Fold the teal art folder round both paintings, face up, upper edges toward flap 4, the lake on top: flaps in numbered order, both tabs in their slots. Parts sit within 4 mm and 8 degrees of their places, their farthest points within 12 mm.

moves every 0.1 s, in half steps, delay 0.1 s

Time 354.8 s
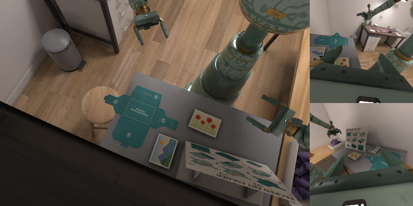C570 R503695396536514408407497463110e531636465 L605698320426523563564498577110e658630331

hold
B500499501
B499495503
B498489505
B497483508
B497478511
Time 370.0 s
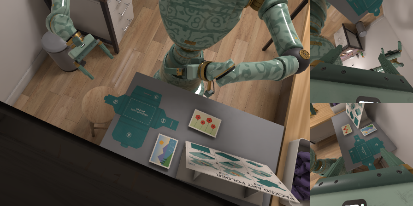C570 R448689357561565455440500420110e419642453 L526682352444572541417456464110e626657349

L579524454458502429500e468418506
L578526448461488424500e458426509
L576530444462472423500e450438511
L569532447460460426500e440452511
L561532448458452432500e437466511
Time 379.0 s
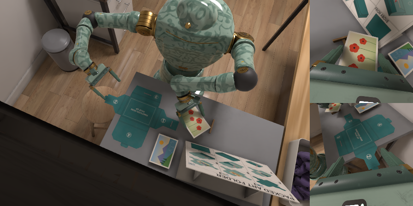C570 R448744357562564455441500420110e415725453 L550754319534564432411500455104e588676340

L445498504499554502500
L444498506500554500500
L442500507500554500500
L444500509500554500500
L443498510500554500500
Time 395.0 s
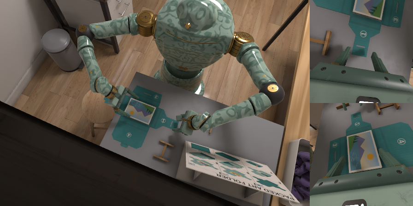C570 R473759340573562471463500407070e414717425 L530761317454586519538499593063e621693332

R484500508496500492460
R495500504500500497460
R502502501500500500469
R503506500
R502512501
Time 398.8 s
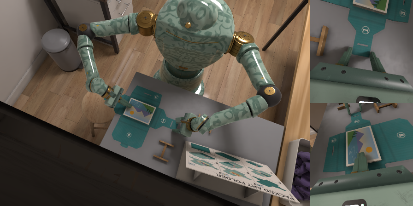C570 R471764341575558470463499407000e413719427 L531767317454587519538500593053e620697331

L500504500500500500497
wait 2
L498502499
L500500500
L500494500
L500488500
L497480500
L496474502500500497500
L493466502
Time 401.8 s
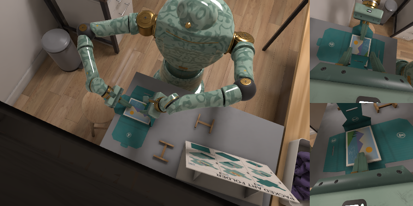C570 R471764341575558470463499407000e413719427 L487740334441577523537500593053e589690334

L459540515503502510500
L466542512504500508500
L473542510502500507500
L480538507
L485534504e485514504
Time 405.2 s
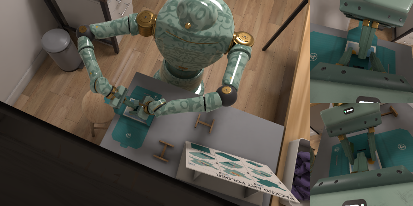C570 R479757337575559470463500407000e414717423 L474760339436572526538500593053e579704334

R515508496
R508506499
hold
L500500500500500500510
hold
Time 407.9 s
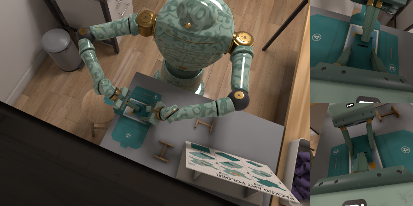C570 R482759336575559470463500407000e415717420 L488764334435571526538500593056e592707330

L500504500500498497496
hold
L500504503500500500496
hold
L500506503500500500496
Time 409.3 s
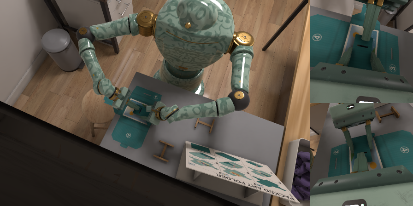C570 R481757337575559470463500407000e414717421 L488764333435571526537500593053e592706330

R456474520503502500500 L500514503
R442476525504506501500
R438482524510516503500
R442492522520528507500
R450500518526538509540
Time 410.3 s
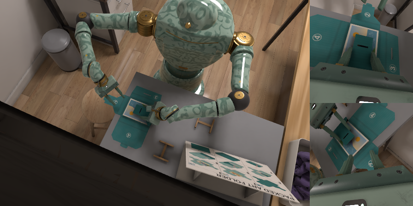C570 R455754346544579457416520449049e413713440 L488764333435571526537500593053e592707330

R455506514520562507500
R455506514515564506500
R455506517511564505500
R455506517509564504500
R459508515506560505500
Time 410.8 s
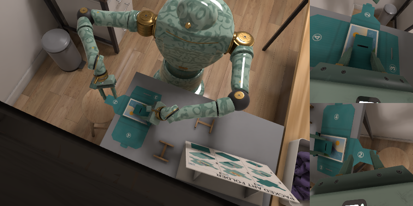C570 R443756350513586451402518507049e413713446 L488764333435571526537500593053e592707330

R463514513503554502500
R473522510500540503500
R484532505500522503500
R493534502502510501500
R499528502
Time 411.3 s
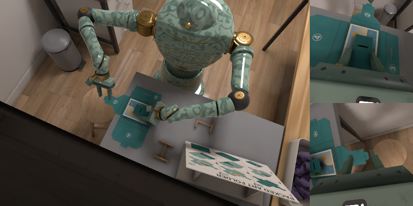C570 R437762352496587451408516536049e413713448 L488764333435571526537500593053e592707330

R500516500500500500500
hold
hold
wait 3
R500500497
hold
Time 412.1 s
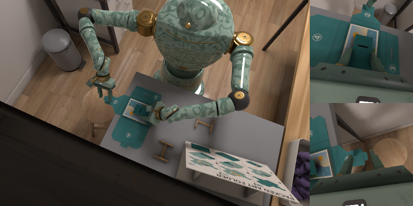C570 R437765352496587451408516537049e413714447 L488764333435571526537500593053e592707330

hold
hold
R501508498499498502500 L500516503
R504512495500498503500
R506512495500498503500
R508508496
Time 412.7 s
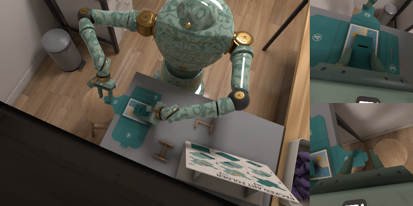C570 R437766351495587451408515536049e413714446 L488764333435571526537500593053e592707330

R510504497500500503500
R508502496502500504500
R505500496502500504500
R504500498504500505500
R504498498504500508500
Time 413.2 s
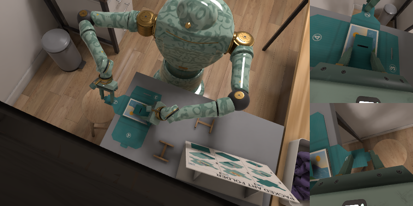C570 R439767351493588452407512536050e413714444 L488764333435571526537500593053e592707330

R504496498503500510500e499492482
R504496498505500511500
R504496498505500511500
R504498498505498511500
R504496498503498510500
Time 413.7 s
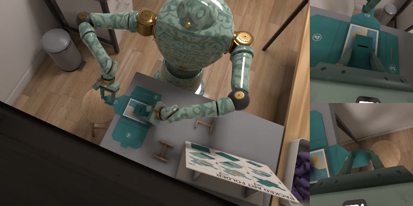C570 R439767351484588456407502537050e413713439 L488764333435571526537500593053e592707330

R504498498503500510500
R504498498505500511500
R504498498
R505496496
R505494496498500496500
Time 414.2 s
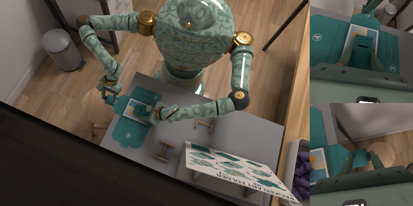C570 R440766350477588458407493536050e413713434 L488764333435571526537500593053e592707330

R508494496495500489500
R511498495494500481500
R511504495491500476500
R511510495491500476500
R509512494491500478500
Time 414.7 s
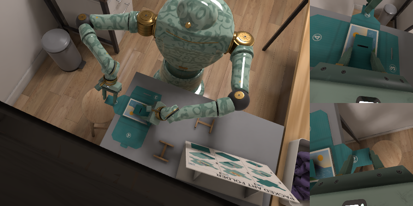C570 R443765349490588454407508536050e413713439 L488764333435571526537500593053e592707330

R508512496492500484500
R504510498495500489500
R503506500498500493500
hold
R499494502502500504500
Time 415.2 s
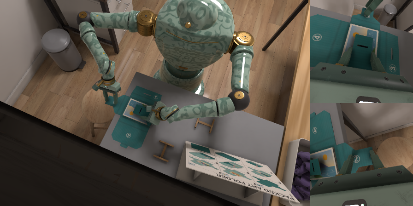C570 R444768349500586449409520535049e413714442 L488764333435571526537500593053e592707330

R496488502505500511500
R490480503505500514500
R485478504506500512500
R486478505504500508500
R490478503
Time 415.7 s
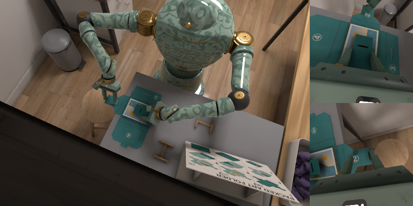C570 R442763350492588453407511536049e413713440 L488764333435571526537500593053e592707330

R493474502502494501500
R492472504503486500500
R493480502502468497500
R496490502502452497514
R496500502501440496500
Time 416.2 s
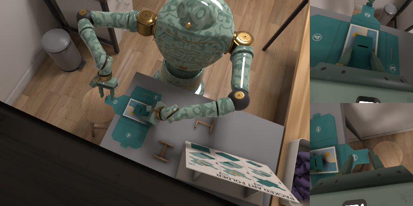C570 R440758351497588453404510524049e413712443 L488764333435571526537500593053e592707330

R498504503499434494500
R500506503496430495500
R500504503491430496500
R499504504488432493500
R499504504483434493500
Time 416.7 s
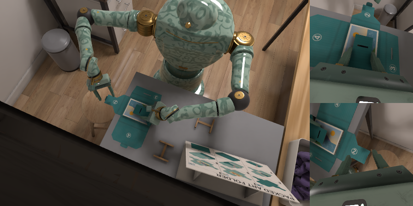C570 R440758351531586459409513460063e413713446 L488764333435571526537500593053e592707330

R499504504479434492500
R498504503477434491500
R499502504475438489500
R499502504474444488500
R499500504479458492500e497496480
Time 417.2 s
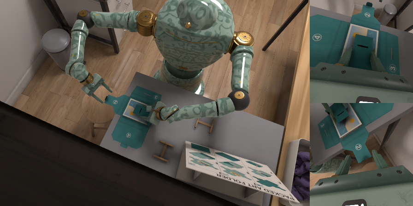C570 R439759353559574470448507415063e413714441 L488764333435571526537500593053e592707330

R499500502485472494500
R498498499491486498500
R500502500
R500502500500500500500
hold
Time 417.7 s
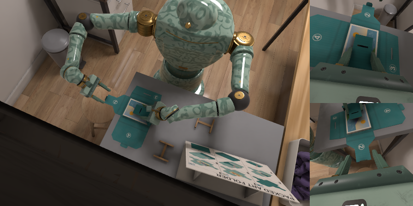C570 R439759353567570474464500407063e413714439 L488764333435571526537500593053e592707330

hold
R500506500
R498512499
R498520499
R498526499
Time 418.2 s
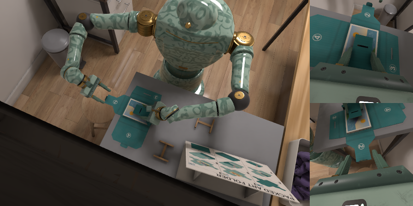C570 R439761353567569474464500407063e413714439 L488764333435571526537500593053e592707330

R498526499
R498522499
R498516499
R500508500
R500504500
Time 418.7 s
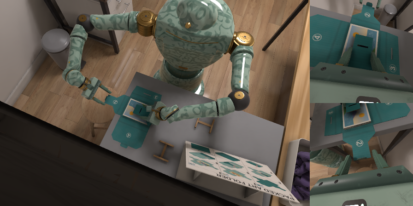C570 R438766353567569474464500407063e413715438 L488764333435571526537500593053e592707330

hold
hold
R500500500502500501497
hold
R501500498500500500497
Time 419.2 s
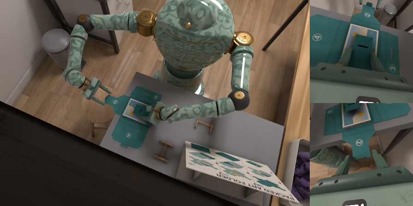C570 R438767353567570474464500407062e413715438 L488764333435571526537500593053e592707330

R501500498500500500497
R500500500500500500497
R500500500500500500497
R500500500500500500497
R500500500500500500497
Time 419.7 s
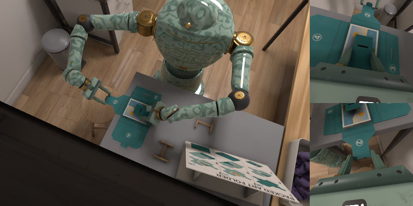C570 R439767353567570474464500407053e413715438 L488764333435571526537500593053e592707330

R500500500500500500497
R500500500500500500497
R500500500500500500497
hold
R500500500500500500497
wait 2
R498498499
hold
R498494499500500503500
R498490499502500507500
R501486498505500511500
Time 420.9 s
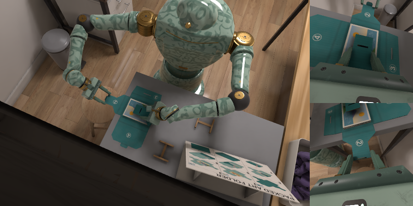C570 R439766353566571475464500407053e413715438 L488764333435571526537500593053e592707330

R502480497507500515500
R504474495507502518500
R506470495509502522500
R512466494509500524500
R517462490509500524500
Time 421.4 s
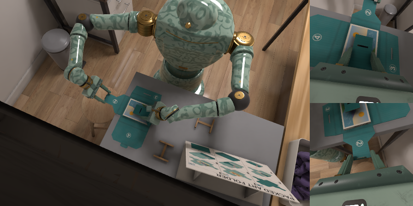C570 R440759352552583480463501407053e413712436 L488764333435571526537500593053e592707330

R523460489505500516500
R528458486502500507500
R533458485
R536462484
R537466483498500496500
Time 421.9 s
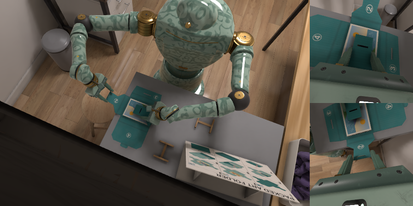C570 R446748350544588483463501407053e413708430 L488764333434571526537500593053e592707330

R539470481496500492500
R541474481494500488500
R544480480493500485500
R545484479493498485500
R545490479493498485500
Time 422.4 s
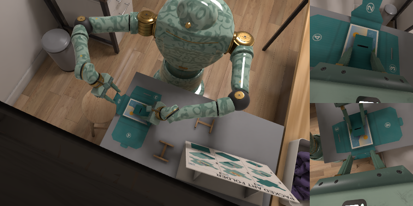C570 R458741345551584480463501407053e414708426 L488764333434571526537500593053e592707330

R545496479492500484500
R545500479492500484500
R543506479493500485500e502502487
R543512479493500485500
R540516480493500485500
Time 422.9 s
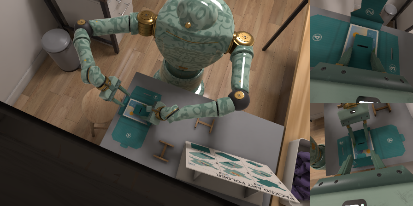C570 R470741340562575476463500407053e414709422 L488764333434571526537500593053e592707330

R536520482493500485500
R533524482493500485500
R532528484493500485500
R528530486494500488500
R521530488494500488500
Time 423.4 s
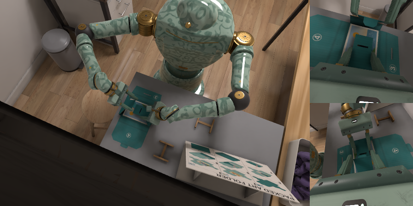C570 R480747337572564472464501407053e415714420 L488764333434571525537500593053e592707330

R517528490496500492500
R513526492498500496500
R508522493
R505518494
R504512495
